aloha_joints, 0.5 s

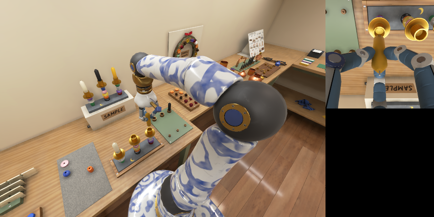R joints 121 18 120 112 -17 77 -56, 368 -83 251, 1 0 -100, 50 86 0, 15, tips 0 -16 146, 13 7 146, -13 7 146. Torso joints 433. Base. Camera 6 101 682, 58 -43 -69, -60 -80 0
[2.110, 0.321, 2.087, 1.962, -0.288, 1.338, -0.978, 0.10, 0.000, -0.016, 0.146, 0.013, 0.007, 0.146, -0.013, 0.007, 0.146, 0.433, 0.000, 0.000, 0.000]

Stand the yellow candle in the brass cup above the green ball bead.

[2.095, 0.317, 2.059, 2.004, -0.290, 1.292, -0.978, 0.00, 0.000, -0.002, 0.139, -0.005, -0.004, 0.135, 0.004, -0.004, 0.135, 0.433, 0.000, 0.000, 0.000]
